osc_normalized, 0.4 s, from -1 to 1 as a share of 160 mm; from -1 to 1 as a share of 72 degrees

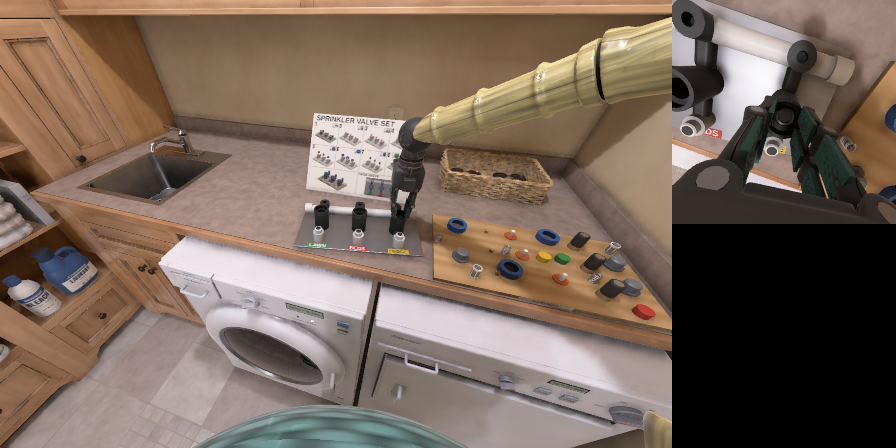R 763 -133 100, 0 0 -100, -2 -100 0, 28. Base. Camera 134 8 559, 76 7 -65, 10 -100 0

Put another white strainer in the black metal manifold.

[-0.073, -0.086, 0.172, 0.000, 0.000, 0.000, 0.35, 0.000, 0.000, 0.000]
